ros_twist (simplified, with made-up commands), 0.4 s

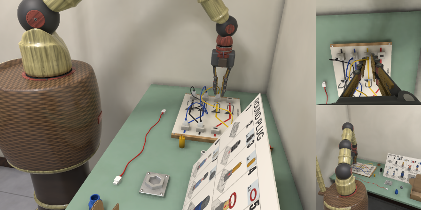R 690 190 71, 1 8 -100, 98 -18 0, 17. Camera 467 -887 531, -4 89 -45, 100 4 0

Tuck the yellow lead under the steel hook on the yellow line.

twist: {linear: {x: -0.003, y: -0.001, z: 0.002}, angular: {x: 0.00, y: 0.00, z: 0.00}}
gripper: {position: 0.042}
